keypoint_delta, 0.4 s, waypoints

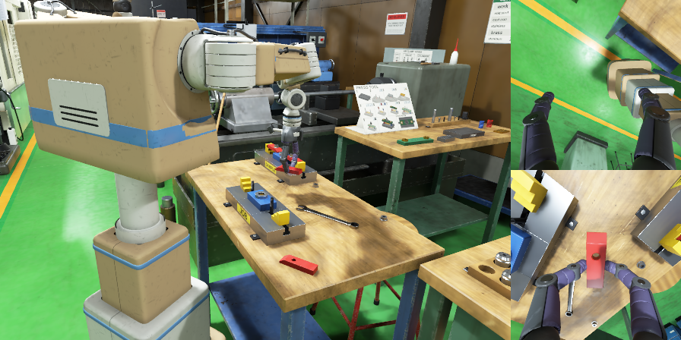R 123 413 1134, 0 100 0, 53 0 85, 22, tips 0 -20 145, 0 18 146. L -463 280 1302, 0 100 0, 85 0 -53, 126, tips 0 75 146, 0 -74 147. Base. Camera 520, 0 35 94, 100 -1 0

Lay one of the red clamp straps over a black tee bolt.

R497498493508500514492500489t500522490i500468484 L498499496500500501500500501 B433504466
